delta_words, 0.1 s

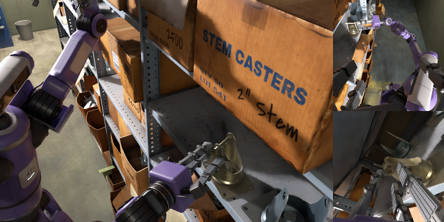R 99 537 525, 64 6 76, 22 94 -25, 28. L -292 264 824, 31 61 -73, -73 -34 -59, 128. Camera 643, 0 60 80, 100 0 0

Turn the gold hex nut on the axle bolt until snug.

R away 1 tipaway 0 L right 0
